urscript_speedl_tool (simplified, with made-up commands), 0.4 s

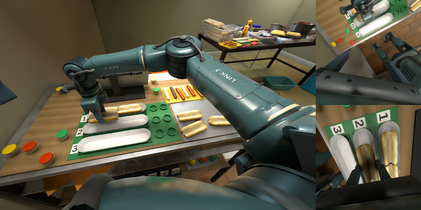R -229 384 332, 1 100 -1, -19 1 98, 44. L -258 101 155, 1 100 1, 87 -1 -49, 110. Base. Head -24 44. Camera 476, 0 70 72, 100 0 0

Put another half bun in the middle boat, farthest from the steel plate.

right: speedl(in_tool([0.039, -0.005, 0.048, -0.01, 0.00, 0.01]), a=5)
right: rq_move(157)
left: speedl(in_tool([0.000, 0.000, 0.000, 0.00, 0.00, 0.00]), a=5)
left: rq_move(0)
set_base([0.000, 0.000, 0.000])
set_head([0.00, 0.00])
